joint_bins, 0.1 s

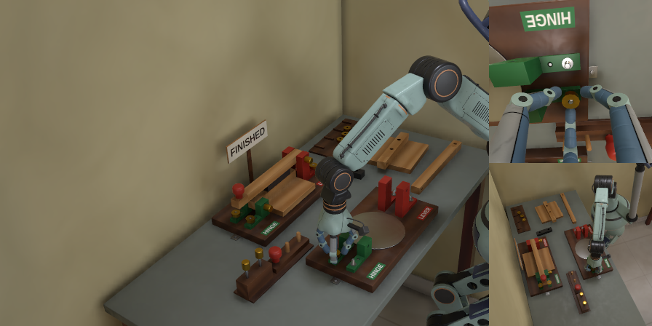R joints -42 31 88 -9 52 9, 389 369 57, 0 0 -100, 78 62 0, 35, tips 0 -25 147, 23 13 147, -22 13 147. Torso joints 181. Base. Camera 65 1613 1150, 35 -78 -52, -93 -36 -9

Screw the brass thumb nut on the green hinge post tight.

128 128 128 128 128 128 60 128 128 128 128 128 128 129 128 128 128 128 128 128
